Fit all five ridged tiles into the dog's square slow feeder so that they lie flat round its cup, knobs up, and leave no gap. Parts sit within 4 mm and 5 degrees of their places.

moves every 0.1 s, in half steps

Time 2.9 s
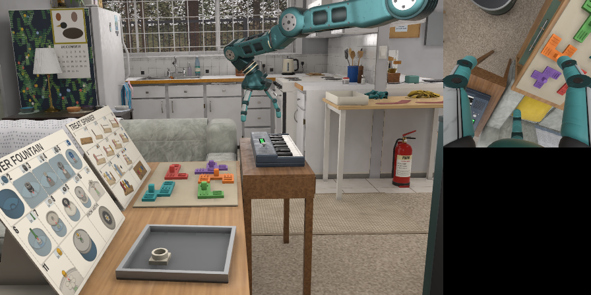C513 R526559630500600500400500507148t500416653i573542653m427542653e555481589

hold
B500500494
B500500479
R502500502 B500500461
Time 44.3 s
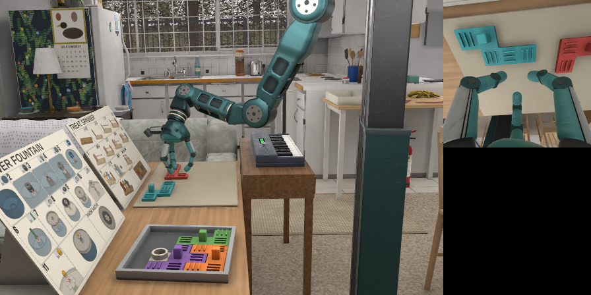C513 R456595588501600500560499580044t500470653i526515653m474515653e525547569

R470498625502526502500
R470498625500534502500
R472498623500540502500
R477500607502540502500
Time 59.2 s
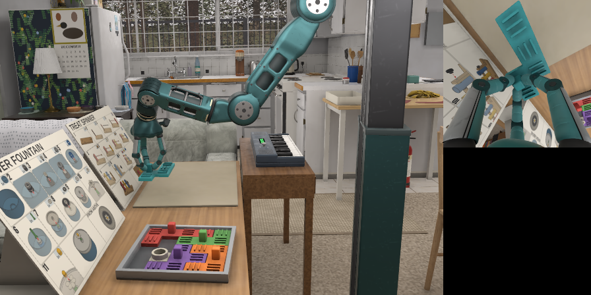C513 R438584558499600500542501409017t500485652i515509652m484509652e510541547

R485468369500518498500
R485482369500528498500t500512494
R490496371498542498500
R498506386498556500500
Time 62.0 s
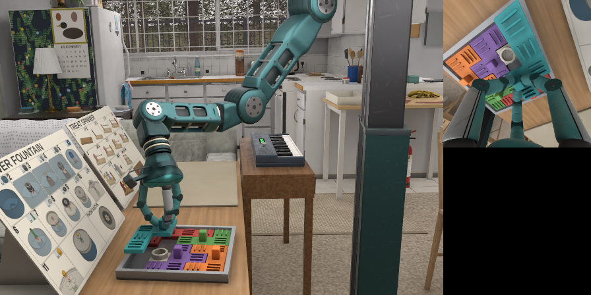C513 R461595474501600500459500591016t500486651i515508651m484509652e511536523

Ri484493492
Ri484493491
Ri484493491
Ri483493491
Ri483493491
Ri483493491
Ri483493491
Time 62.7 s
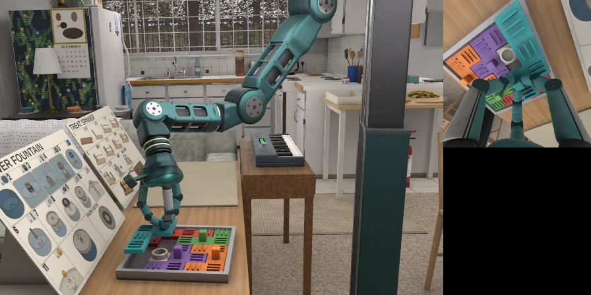C513 R461595474500600500459500591016t500486652i515508651m484509652e511536523

R500502500i483493491
R500510496502502500500i483493491
R500518494502504500500i483493491
R500524494500504500500i483493491
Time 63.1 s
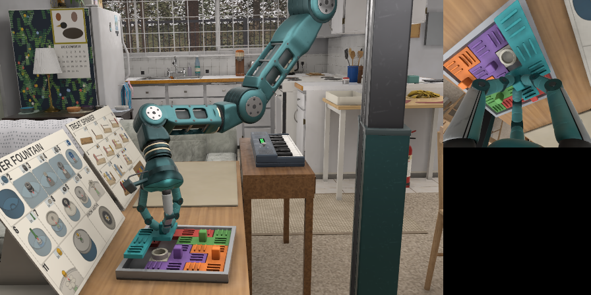C513 R461597473500600501461499592016t500486652i515508651m484509652e511535522

R500528496500504500500i483493491
R500528498i483493491
R500524500i483493491
R500520500i483493491
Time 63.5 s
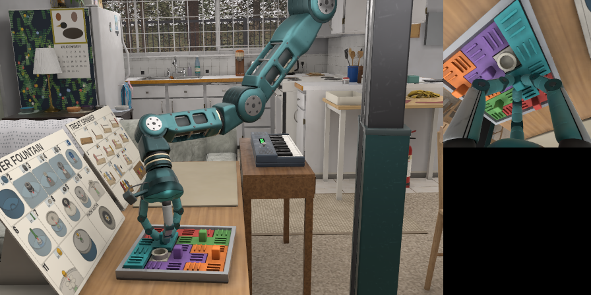C513 R461603473501600501462499592016t500486652i515508651m484509652e510535522

R500516500i483494491
R500512500i483494491m518489490
R500508500i483494491
Ri483494491
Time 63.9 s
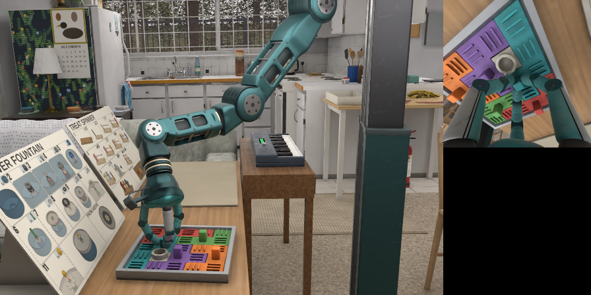C513 R461606472501600501462499592016t500485652i515508651m484509652e510534521

Ri483494491m518489490
Rt499512494i483494491m518489490
Rt499512494i483494491m518489490
Rt499511494i483494491m518489490
Rt499511494i483494491
Rt499511494i483494491m518489490
Rt499511494i483494491
Rt499509496i487495494m514492493
Rt500503499i495498498m505497498
R500502500t500499500i501500500m499500500
Rt500499500i501501500
Rt500498500i502501500m499501500
Rt500498500i502501500m498501500
R500498500t500493500i505503500m495503500
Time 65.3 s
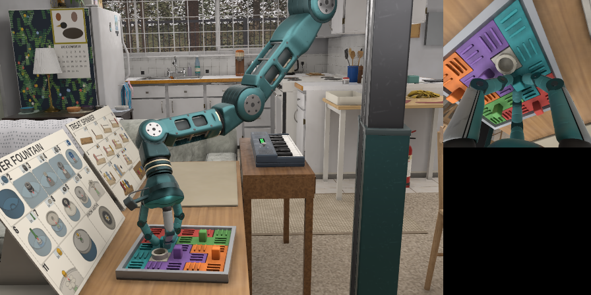C513 R461606472501600501462499592023t500482652i517510652m482511652e510534521

R500484500t500487500i510506500m490506500
R500468500t500483500i514508500m487508500
R500444500t500480500i516509500m485509500
R500424502
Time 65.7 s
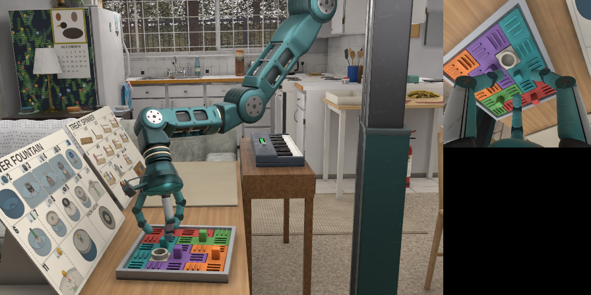C513 R461597472500600501462499592059t500462652i532519652m467519653e511535522

R500410502t500493500
R500408500
R500418500
R500436500
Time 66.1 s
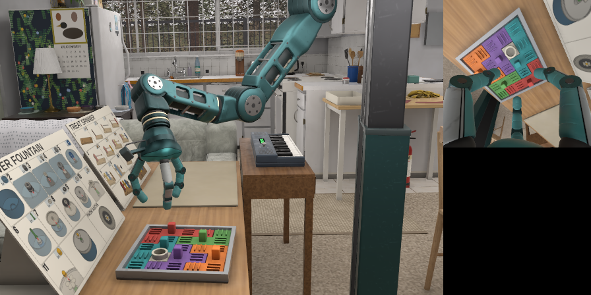C513 R461578473500600501462499592068t500458652i537521652m463521652e510535522

R500458500
R500476500498500500500
R500490500
hold
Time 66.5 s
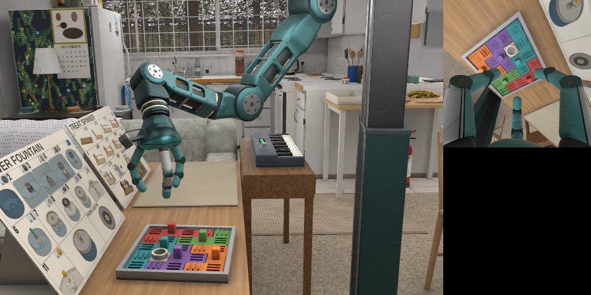C513 R461573473500600500462500592068t500458652i537521652m463521652e509534521

hold
hold
hold
hold
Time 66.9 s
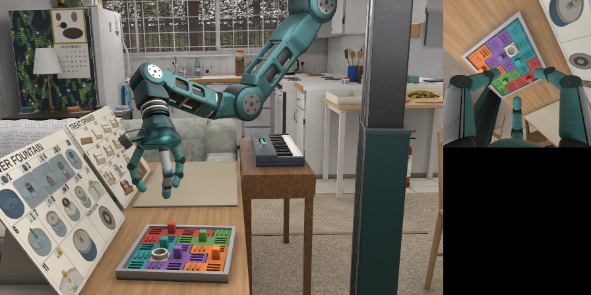C513 R461573472500600500462500592068t500458652i537521652m463521652e509534521

hold
hold
hold
hold
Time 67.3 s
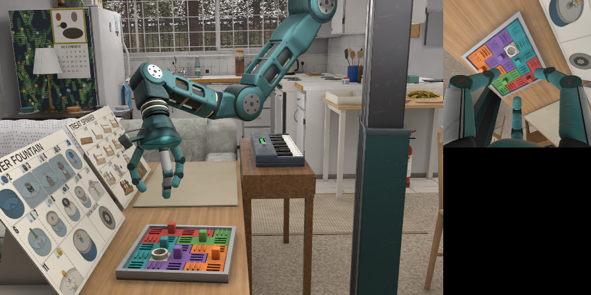C513 R461573472500600500462500592068t500458652i537521652m463521652e509534521

done
